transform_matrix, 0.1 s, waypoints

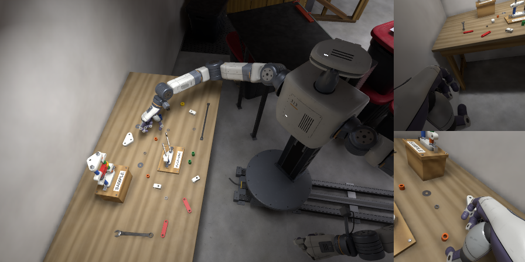R 620 -480 61, 15 35 -93, 96 -27 5, 38, tips 16 7 121, 16 77 109, 7 44 74, -10 40 66, -21 39 60. L 431 338 139, -11 -33 -94, -92 39 -3, 16, tips 18 -26 107, 17 -68 108, 6 -44 74, -10 -40 66, -21 -39 59. Base. Camera 833 285 1157, -30 -47 -83, -81 59 -4
right matrix: 0.232 0.961 0.149 0.620 0.898 -0.271 0.345 -0.480 0.372 0.054 -0.927 0.061; gripper: 0.038; thumb: 0.016 0.007 0.121; index: 0.016 0.077 0.109; middle: 0.007 0.044 0.074; ring: -0.010 0.040 0.066; little: -0.021 0.039 0.060
left matrix: -0.375 -0.921 -0.107 0.431 -0.860 0.389 -0.330 0.338 0.346 -0.032 -0.938 0.139; gripper: 0.016; thumb: 0.018 -0.026 0.107; index: 0.017 -0.068 0.108; middle: 0.006 -0.044 0.074; ring: -0.010 -0.040 0.066; little: -0.021 -0.039 0.059
base: 0.000 0.000 0.000

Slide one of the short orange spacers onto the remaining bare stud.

right matrix: 0.235 0.959 0.157 0.621 0.901 -0.276 0.336 -0.477 0.366 0.063 -0.929 0.050; gripper: 0.025; thumb: 0.017 0.017 0.106; index: 0.017 0.070 0.107
left matrix: -0.368 -0.923 -0.108 0.431 -0.861 0.383 -0.335 0.339 0.351 -0.031 -0.936 0.138; thumb: 0.018 -0.025 0.107; index: 0.018 -0.068 0.108; middle: 0.006 -0.044 0.073
